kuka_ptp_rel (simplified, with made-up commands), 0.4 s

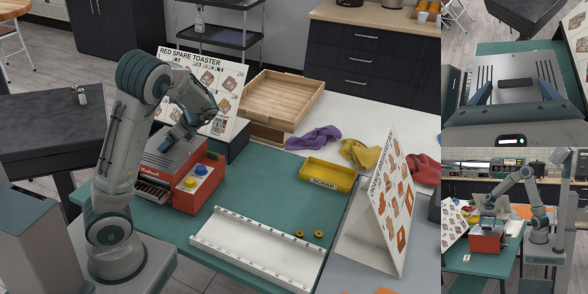R joints 45 17 38 120 36 57 -119, 463 56 203, 3 64 -77, 100 -5 0, 98. Torso joints 440. Base. Camera -420 -522 913, 75 33 -58, 40 -92 0

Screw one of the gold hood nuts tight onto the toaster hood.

PTP_REL {A1 4.40, A2 -3.77, A3 -4.72, A4 0.49, A5 -2.20, A6 0.44, A7 2.30}
GRIP(57.6)
